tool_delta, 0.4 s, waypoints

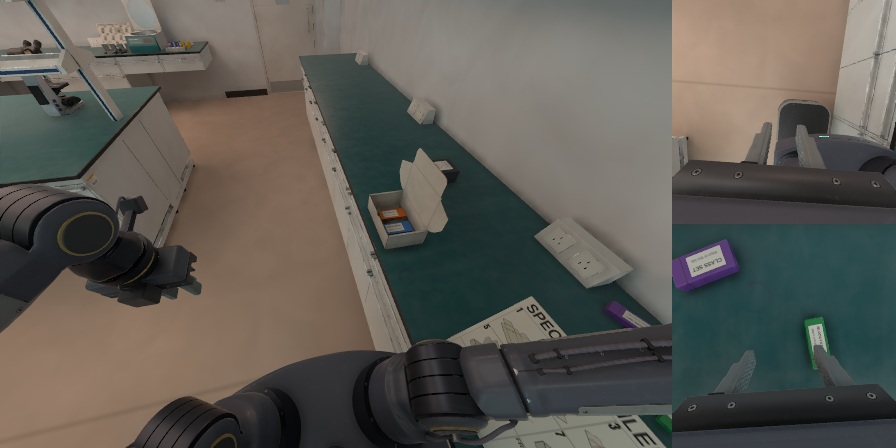R 808 657 61, 35 93 12, 31 1 -95, 73. L -275 381 180, -3 99 17, 98 -1 19, 30. Base. Camera 740, 0 75 66, 100 0 0

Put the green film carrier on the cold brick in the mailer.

R493559533500504499500 L499500500 B500500500
